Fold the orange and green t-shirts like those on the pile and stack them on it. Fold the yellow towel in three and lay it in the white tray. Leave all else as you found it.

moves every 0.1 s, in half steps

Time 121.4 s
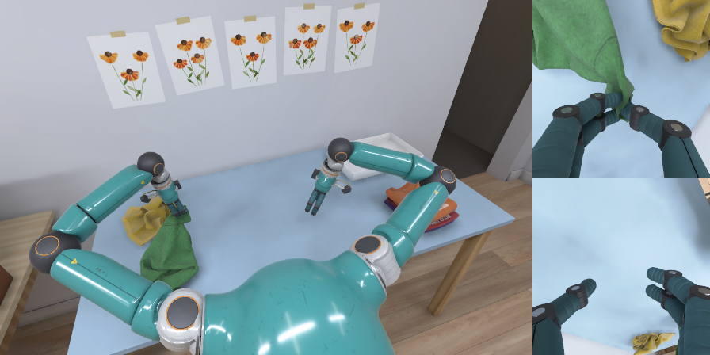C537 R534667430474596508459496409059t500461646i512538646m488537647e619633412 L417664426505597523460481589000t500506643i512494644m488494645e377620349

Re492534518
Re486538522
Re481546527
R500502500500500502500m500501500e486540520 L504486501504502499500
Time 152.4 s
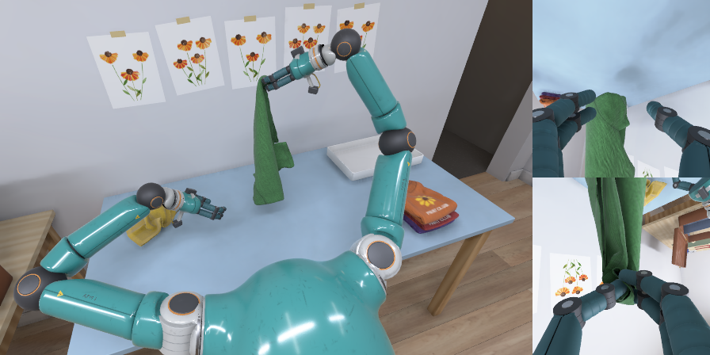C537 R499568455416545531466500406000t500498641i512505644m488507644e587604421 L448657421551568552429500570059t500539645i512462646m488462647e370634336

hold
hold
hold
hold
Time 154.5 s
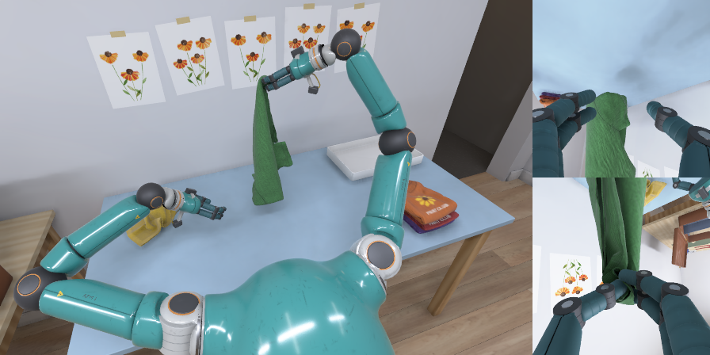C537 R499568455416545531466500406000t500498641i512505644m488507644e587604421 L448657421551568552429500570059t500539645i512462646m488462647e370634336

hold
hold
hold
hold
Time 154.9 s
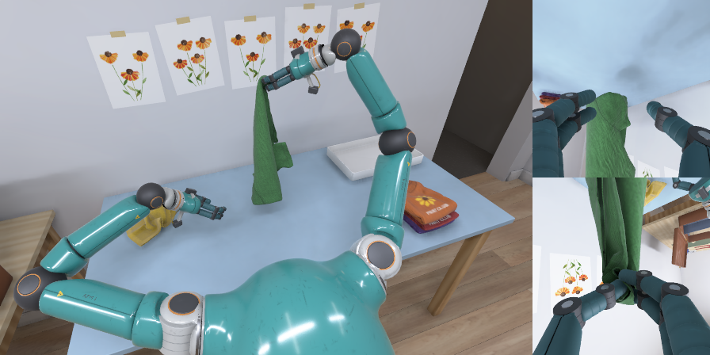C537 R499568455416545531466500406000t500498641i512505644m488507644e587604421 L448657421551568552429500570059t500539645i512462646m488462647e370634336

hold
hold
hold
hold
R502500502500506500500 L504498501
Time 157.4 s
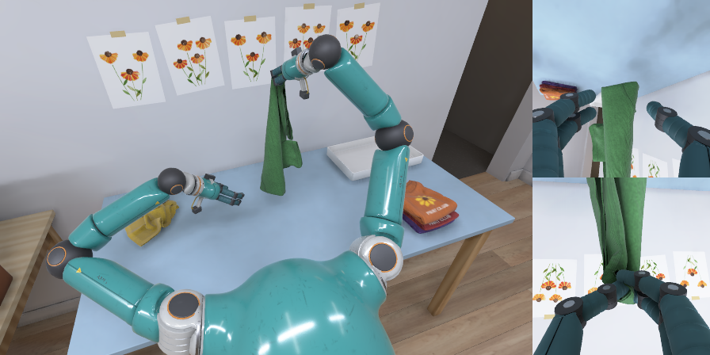C537 R509569464460548578411498455000t500500640i512503643m488508646e582596418 L464648427552566553429500570059t500539645i512462646m488462647e376633355

R508500508500522500500i500483491 L516490507500500498500
R509502510500520498500 L516492507
R509500510500522498500 L513492505
R508500508498522500500 L515492505502500500500
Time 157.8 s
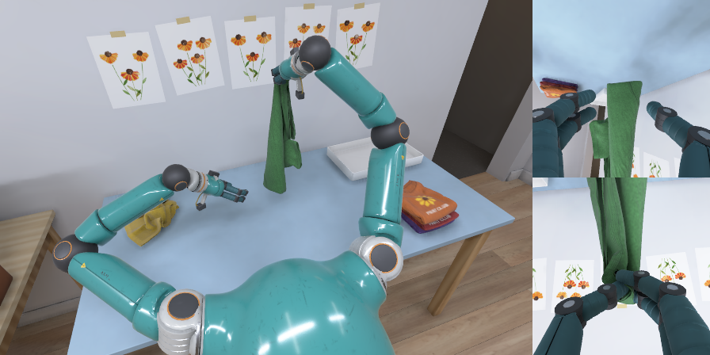C537 R511569467474548583405499470000t500500640i512502643m488508646e578594417 L467646428553566553429501570059t500539645i512462646m488462647e378633359

R506500507498520500500 L516492507
R509500510500522500500 L516490507
R509500510500522500500 L514490507
R508500508500522500500 L513492505
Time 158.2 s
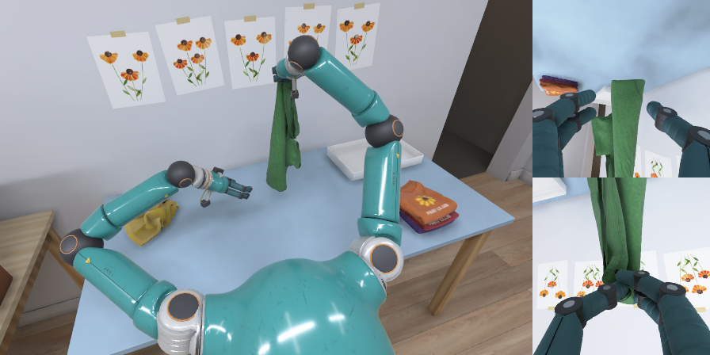C537 R513569469490549586401499489000t500500640i512502643m488508646e574592416 L471644430553566554429500570059t500539645i512462646m488462647e380632362

R508502508500524500500e482486492 L515492505502500498500
R507502511498522498500t500519487 L516490507
R509500510498520498500m500476487 L516490507
R509500510500522500500 L516492507
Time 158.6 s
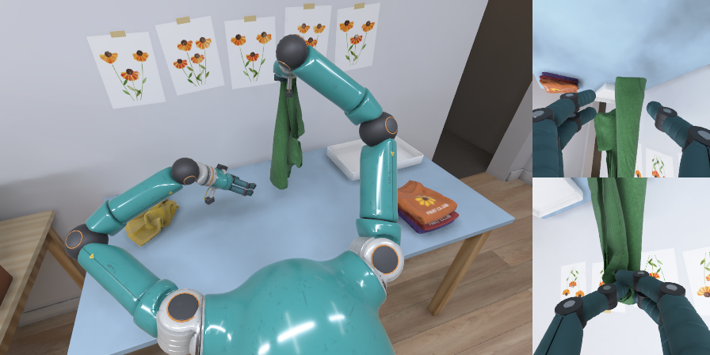C537 R515570471504550586400500505000t500501639i512502643m488508646e569589415 L474642431554565554429500570059t500539645i512462646m488462647e382631366

R509500510500522500500 L516492507
R506502509500520500500 L515492505e508488508
R506500509500520500500 L513492505
R506500507500518500500 L511492504
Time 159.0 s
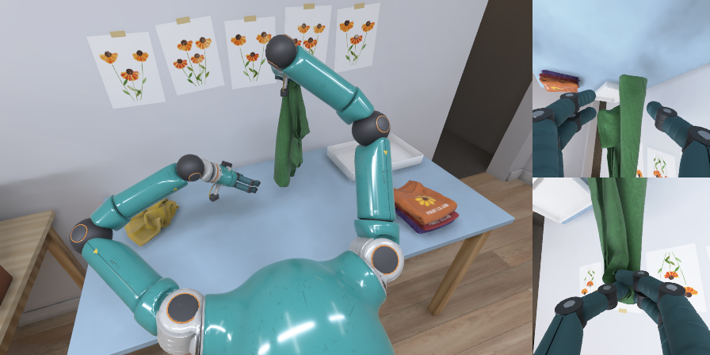C537 R518570473518550585402500521000t500501639i512502643m488508646e564588414 L478641432554565554429500570059t500539645i512462646m488462647e384629368

R503500505500512500500t500519487 L507494503
L504498501
Rm500476486
hold
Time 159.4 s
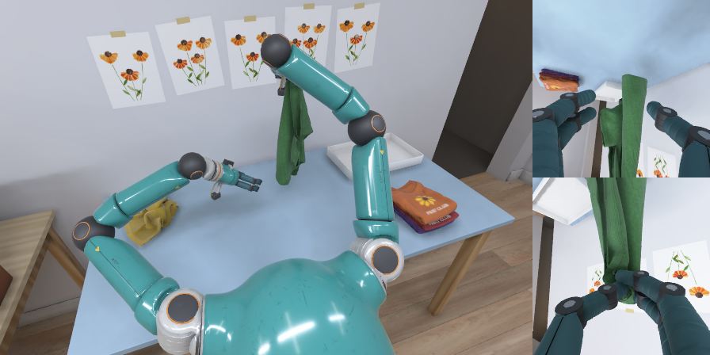C537 R518570474523550583404500527000t500501639i512502643m488508646e562588414 L479640433554565554429500570059t500539645i512462646m488462647e385629369

hold
hold
hold
hold
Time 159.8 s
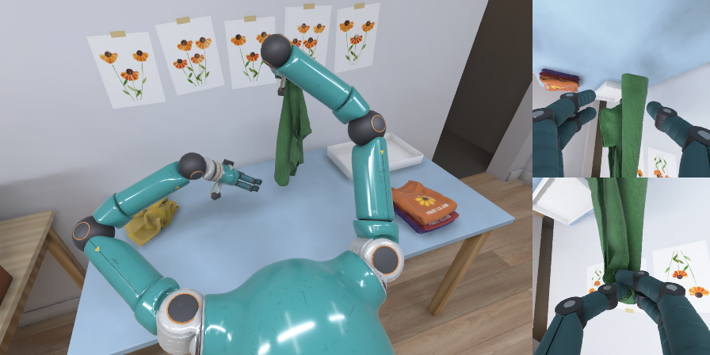C537 R518570474523550583404500526000t500501639i512502643m488508646e562588414 L479640433554565554429500570059t500539645i512462646m488462647e385629369

hold
hold
hold
hold
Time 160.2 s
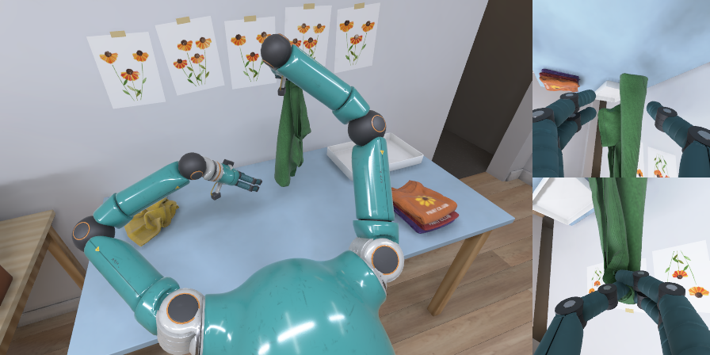C537 R518570474523550583404500526000t500501639i512502643m488508646e562588414 L479640433554565554429500570059t500539645i512462646m488462647e385629369

hold
hold
hold
hold
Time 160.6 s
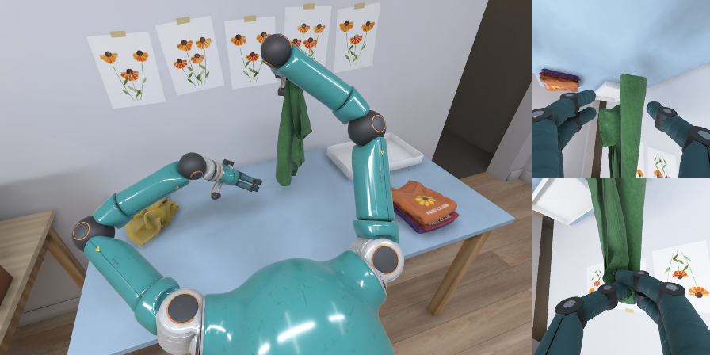C537 R518570474523550583404500526000t500501639i512502643m488508646e562588414 L479640433554565554429500570059t500539645i512462646m488462647e385629369

hold
hold
hold
hold
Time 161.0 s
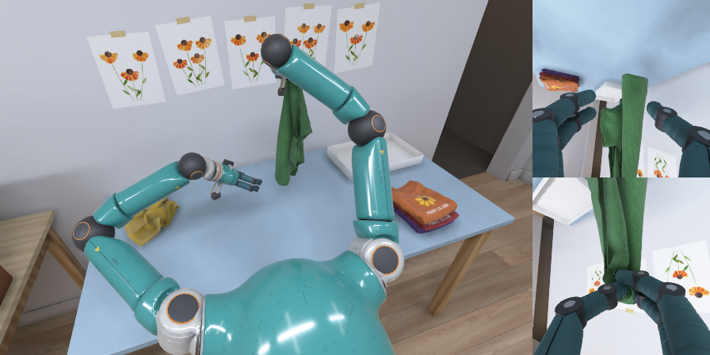C537 R518570474523550583404500526000t500501639i512502643m488508646e562588414 L479640433554565554429500570059t500539645i512462646m488462647e385629369

hold
hold
hold
hold
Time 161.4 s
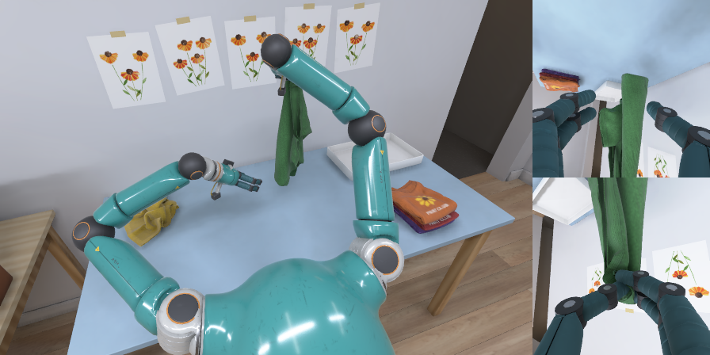C537 R518570474523550583404500526000t500501639i512502643m488508646e562588414 L479640433554565554429500570059t500539645i512462646m488462647e385629369

hold
hold
hold
hold
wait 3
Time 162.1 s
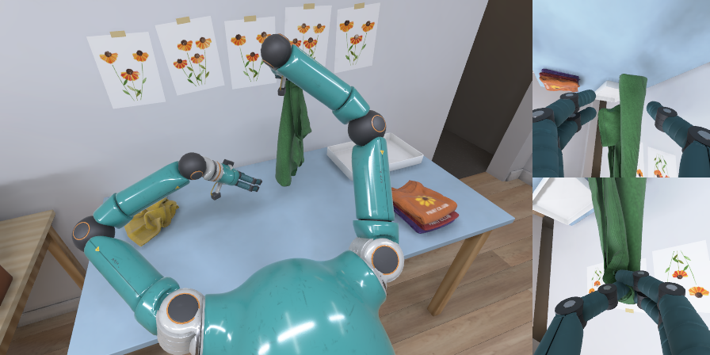C537 R518570474523550583404500526000t500501639i512502643m488508646e562588414 L479640433554565554429500570059t500539645i512462646m488462647e385629369

L511500502500498500500
L523500501500494500500t500499500
L537500502500492500500
L546500502500490500500m500501500
